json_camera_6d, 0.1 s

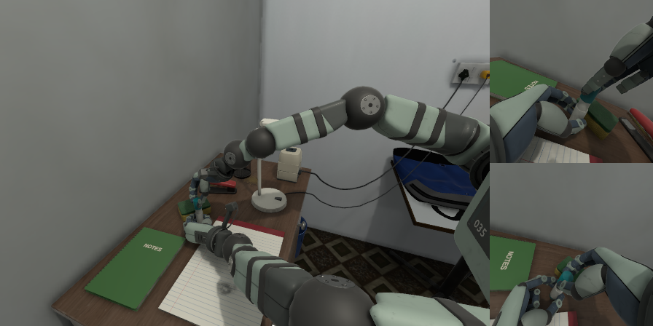R -136 108 635, -28 93 22, -63 -36 69, 14, tips 14 24 104, 19 50 105, 6 51 105, -8 37 47. L -136 161 659, -13 -17 98, 99 -9 12, 16, tips 13 -22 104, 20 -51 105, 5 -51 105, -9 -36 47. Camera 497, 0 -88 -48
{"right": {"position": [-0.136, 0.108, 0.635], "rotation": [-0.723, -0.055, -0.689, -0.629, -0.358, 0.690], "gripper": 0.014, "thumb": [0.014, 0.024, 0.104], "index": [0.019, 0.050, 0.105], "middle": [0.006, 0.051, 0.105], "ring": [-0.008, 0.037, 0.047]}, "left": {"position": [-0.136, 0.161, 0.659], "rotation": [-0.073, -0.981, -0.179, 0.988, -0.095, 0.118], "gripper": 0.016, "thumb": [0.013, -0.022, 0.104], "index": [0.020, -0.051, 0.105], "middle": [0.005, -0.051, 0.105], "ring": [-0.009, -0.036, 0.047]}}

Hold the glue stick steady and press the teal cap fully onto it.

{"right": {"position": [-0.136, 0.114, 0.639], "rotation": [-0.723, -0.056, -0.689, -0.629, -0.358, 0.690], "gripper": 0.000, "thumb": [0.015, 0.047, 0.095], "index": [0.018, 0.039, 0.101], "middle": [0.004, 0.038, 0.099], "ring": [-0.008, 0.037, 0.047]}, "left": {"position": [-0.136, 0.161, 0.659], "rotation": [-0.072, -0.982, -0.177, 0.988, -0.094, 0.119], "gripper": 0.001, "thumb": [0.014, -0.037, 0.100], "index": [0.019, -0.043, 0.102], "middle": [0.005, -0.045, 0.103], "ring": [-0.009, -0.036, 0.047]}}
